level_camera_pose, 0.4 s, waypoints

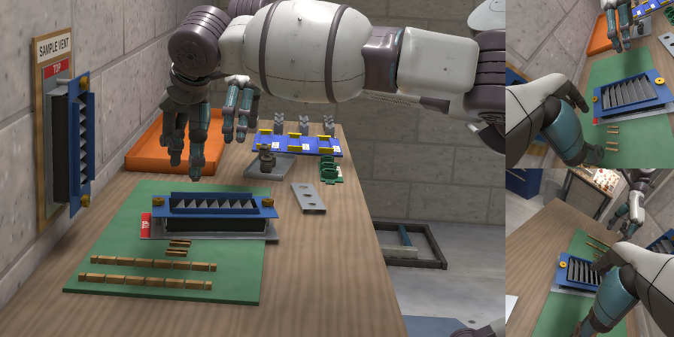R -1 332 1533, 1 100 -1, -22 0 -98, 119, tips 21 -13 152, 30 129 154, 6 130 154. L -100 338 1245, 1 100 0, 45 0 -90, 46, tips 22 -12 152, 21 -103 153, 9 -54 93. Base. Camera 512, 1 26 96, 100 -5 0
R500583633501600499478500402119t500500500i500500500m500500500 L475584561501600500545500410046t500500500i500500500m500500500 B500500500

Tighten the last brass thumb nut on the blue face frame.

done
